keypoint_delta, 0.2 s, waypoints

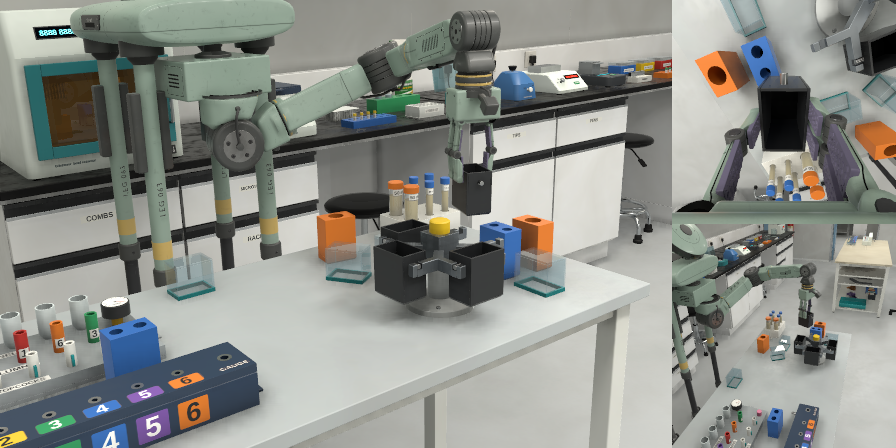R 235 314 1340, 0 100 0, -98 0 -22, 47. Base. Camera 1302, -1 29 96, 100 4 0

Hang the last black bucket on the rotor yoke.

R493489443487500508516501493 B500500500
